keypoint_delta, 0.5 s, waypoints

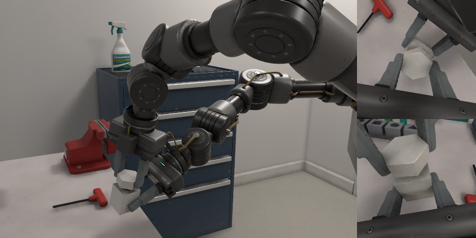R -114 365 683, -76 40 -51, -63 -27 73, 43. L -106 306 669, -22 96 16, 86 27 -44, 43. Camera 435, 0 26 97, 100 0 0

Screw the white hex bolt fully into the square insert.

R501500500494497507506502492 L500499500510504494491498503
